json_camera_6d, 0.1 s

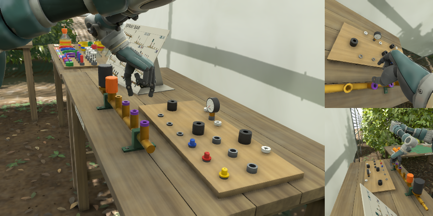R -65 -48 853, -4 94 34, 100 4 0, 27, tips 15 18 126, 16 78 127, 6 42 82, -10 40 66, -22 40 59. Base. Camera 369, 4 -94 -34
{"arm": {"position": [-0.065, -0.048, 0.853], "rotation": [0.013, -0.337, 0.941, 0.999, 0.041, 0.001], "gripper": 0.027, "thumb": [0.015, 0.018, 0.126], "index": [0.016, 0.078, 0.127], "middle": [0.006, 0.042, 0.082], "ring": [-0.010, 0.040, 0.066], "little": [-0.022, 0.040, 0.059]}, "base": [0.000, 0.000, 0.000]}

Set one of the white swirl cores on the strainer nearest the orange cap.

{"arm": {"position": [-0.065, -0.048, 0.853], "rotation": [0.013, -0.337, 0.941, 0.999, 0.041, 0.001], "gripper": 0.089, "thumb": [0.015, -0.011, 0.123], "index": [0.024, 0.105, 0.124], "middle": [0.004, 0.098, 0.125], "ring": [-0.010, 0.040, 0.066], "little": [-0.021, 0.040, 0.059]}, "base": [0.000, 0.000, 0.000]}
